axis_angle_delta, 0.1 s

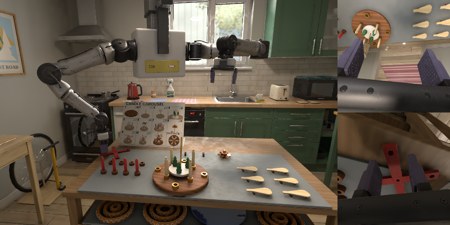R 116 -368 907, 0 0 -100, -100 -6 0, 44. L 406 204 1287, 5 -10 -99, 70 71 -3, 90. Base. Camera 1216 -350 1360, -92 31 -23, 33 95 -1

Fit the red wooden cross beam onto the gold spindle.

right position: 0.1 0.0 -0.1; rotation: -0.14 -0.02 0.99 0.2
left position: 0.0 0.0 0.0
